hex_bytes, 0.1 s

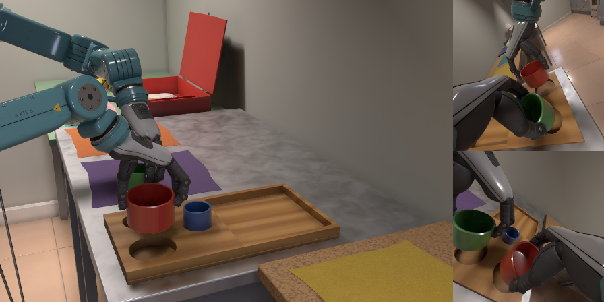R -133 376 804, -3 99 11, 96 0 28, 77, tips 15 -1 125, 20 91 126, 4 91 125. L -171 375 919, -9 99 -9, -69 0 73, 63, tips 16 -5 125, 21 -82 125, 5 -83 125. Base. Camera 498, 0 34 94, 100 0 0

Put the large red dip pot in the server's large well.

8008008008008008005A080080080080080080080080080080A7F18318008008007FB800800800800800800800800800800800800
